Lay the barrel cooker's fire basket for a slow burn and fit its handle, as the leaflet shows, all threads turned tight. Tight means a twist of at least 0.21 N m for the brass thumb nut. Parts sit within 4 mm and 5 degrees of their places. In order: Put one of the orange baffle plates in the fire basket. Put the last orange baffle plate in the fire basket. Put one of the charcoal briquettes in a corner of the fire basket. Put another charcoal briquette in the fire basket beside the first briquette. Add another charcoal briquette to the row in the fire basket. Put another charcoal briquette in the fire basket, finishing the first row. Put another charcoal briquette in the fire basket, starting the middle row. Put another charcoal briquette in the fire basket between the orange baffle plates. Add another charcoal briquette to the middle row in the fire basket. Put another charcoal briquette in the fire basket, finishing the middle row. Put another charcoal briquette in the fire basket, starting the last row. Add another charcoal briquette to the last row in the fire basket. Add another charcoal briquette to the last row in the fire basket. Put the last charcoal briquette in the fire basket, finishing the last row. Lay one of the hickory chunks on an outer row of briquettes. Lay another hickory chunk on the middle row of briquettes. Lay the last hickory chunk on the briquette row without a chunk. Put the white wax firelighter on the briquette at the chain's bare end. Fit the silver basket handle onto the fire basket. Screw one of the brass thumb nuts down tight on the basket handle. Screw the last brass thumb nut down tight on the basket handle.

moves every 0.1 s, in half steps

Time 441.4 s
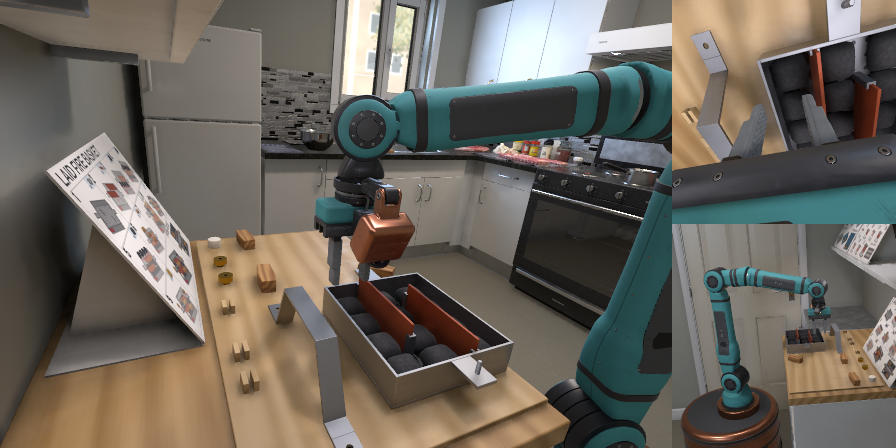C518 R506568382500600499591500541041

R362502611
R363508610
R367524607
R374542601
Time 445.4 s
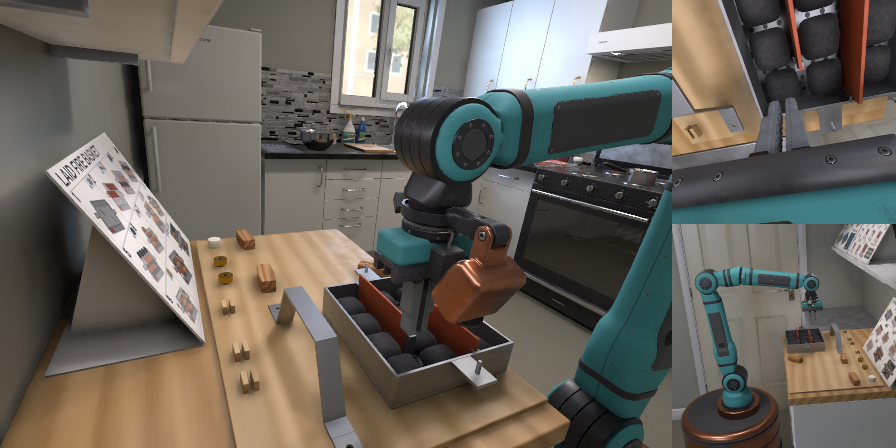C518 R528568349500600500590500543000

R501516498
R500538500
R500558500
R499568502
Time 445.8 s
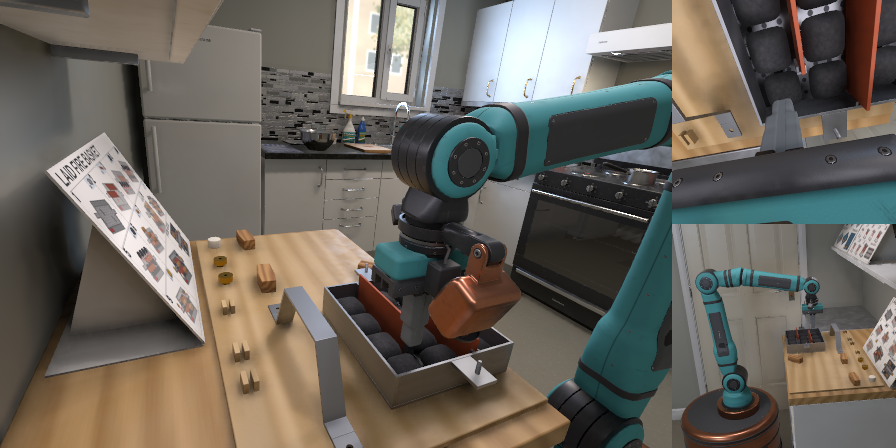C518 R528573349500600500591500543000

R500560500
R500542500
R496524498
R491510496
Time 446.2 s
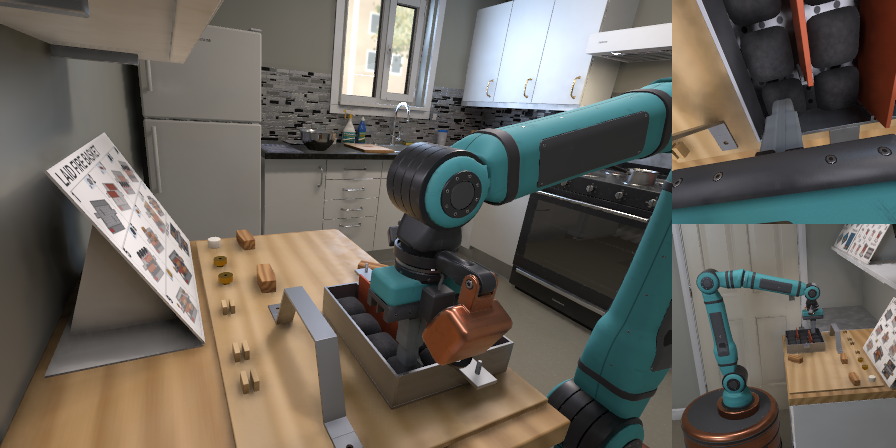C518 R527580349500600500591500543000

R491504496
R493500497
R496480498
R498456499
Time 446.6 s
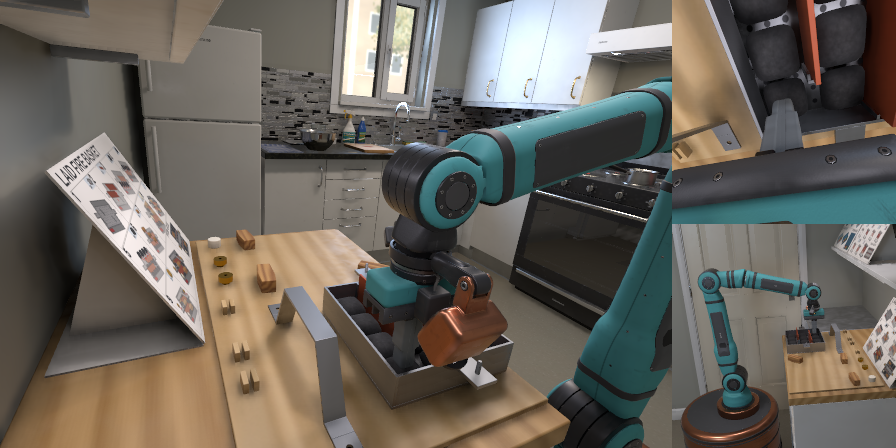C518 R526580348500600500591500542000

R500432500
R502418501
R504434502
R502456501
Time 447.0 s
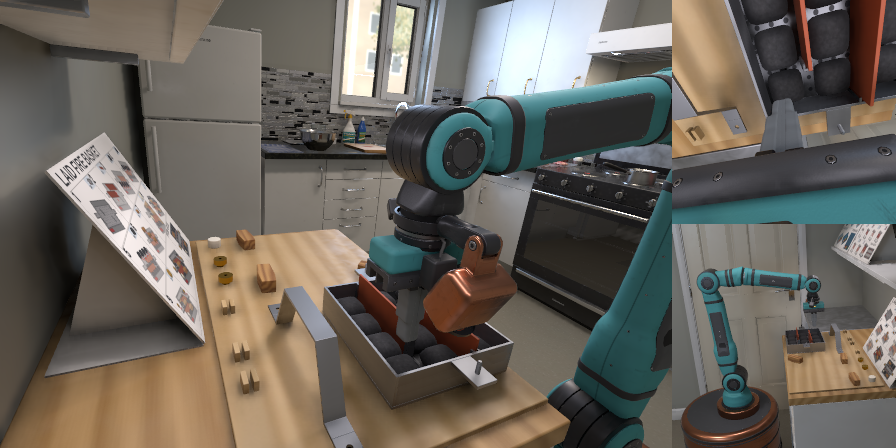C518 R526570348500600500590500543000

hold
hold
hold
hold
R482498525500502500500
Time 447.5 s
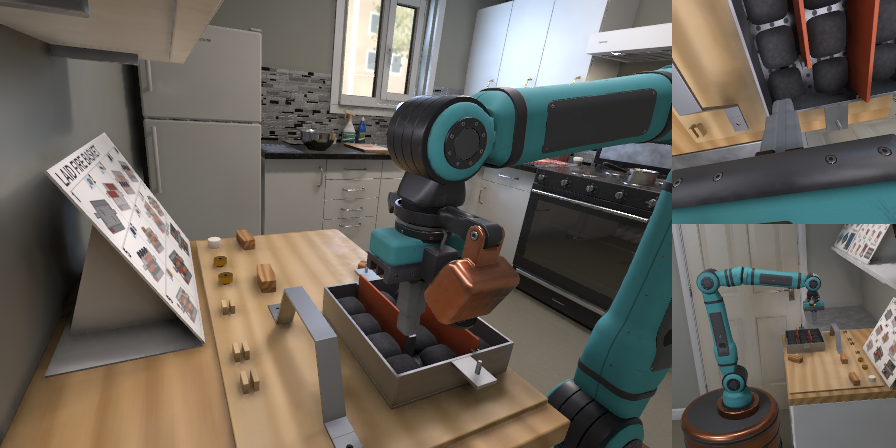C518 R526567348500600500591500543000

R457500550500502500540
R424500586500502500540
R400502612500502500535
R385502630
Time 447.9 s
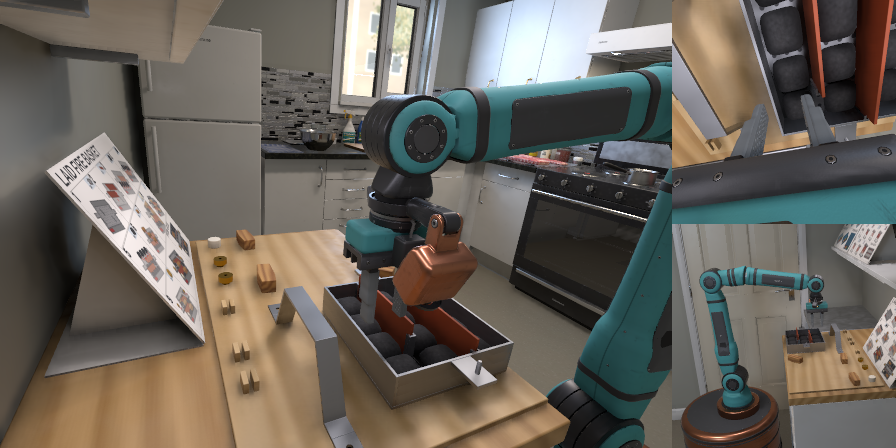C518 R517568358500600500591500542041

R378502638
R376502642
R376502643
R376502644
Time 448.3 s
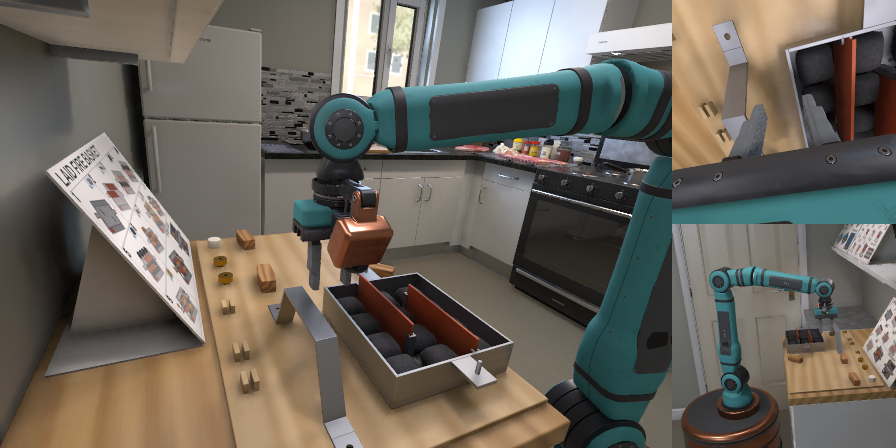C518 R498568378501600499591500541041

R374506643502502501500
R377520640
R383538634
R401554614
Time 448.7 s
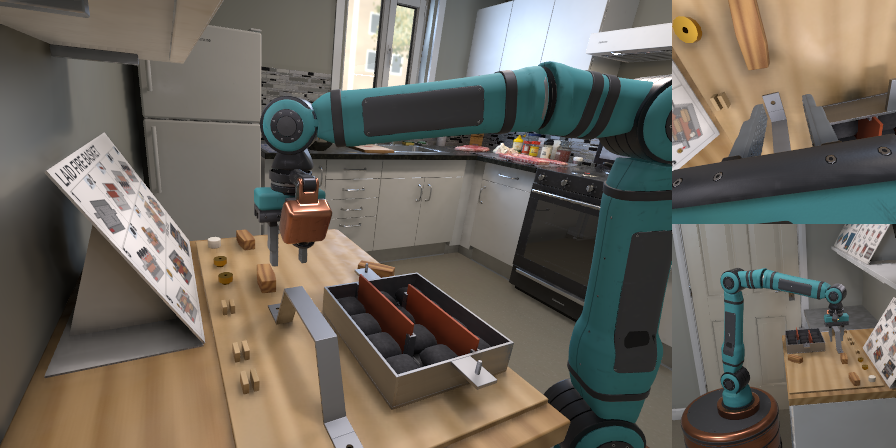C518 R480571399501600499591500541041

R421560590
R451548557
hold
R491510511
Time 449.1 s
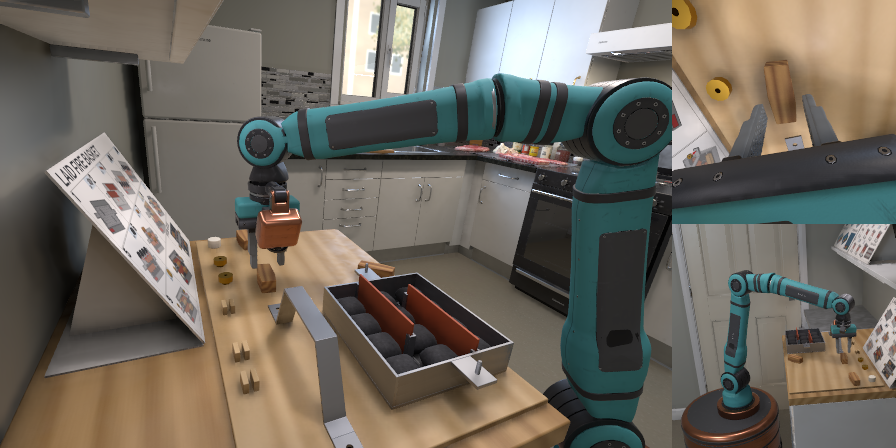C518 R470578410501600499591499541041

hold
hold
R500498500
R501500498
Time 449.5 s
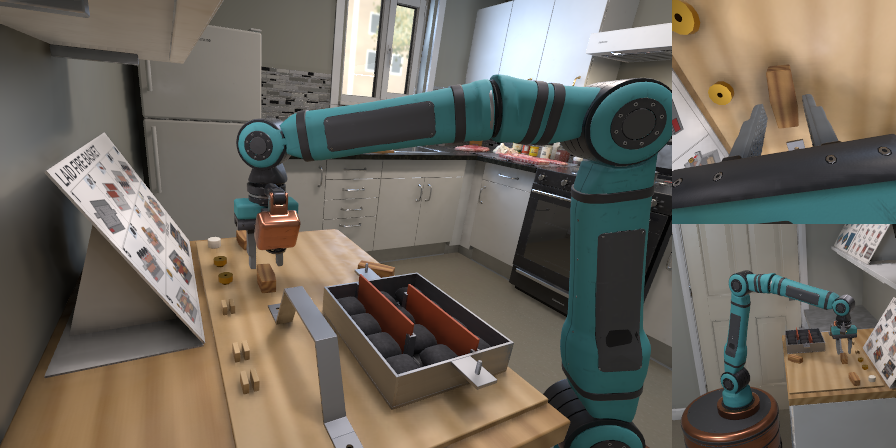C518 R469579411501600500591500541041

R501516498501502503500
R502532496501504503500
R502536496
R502526496
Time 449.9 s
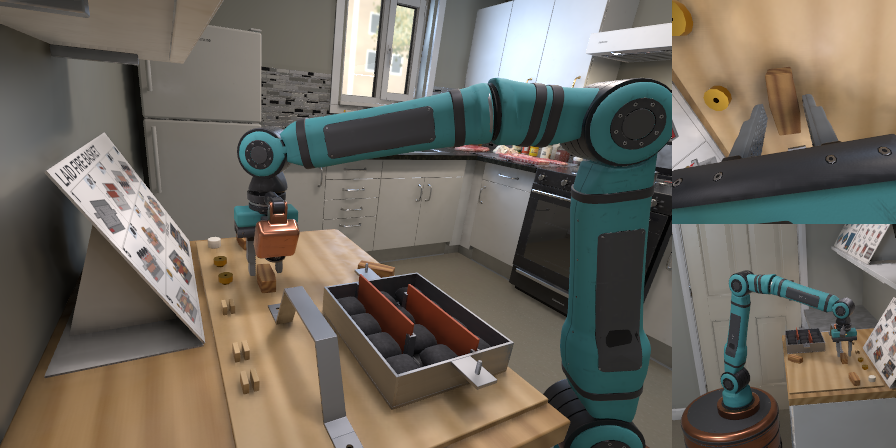C518 R469583410500600500592500539041

hold
R503504499
hold
R503498499500500500496
hold
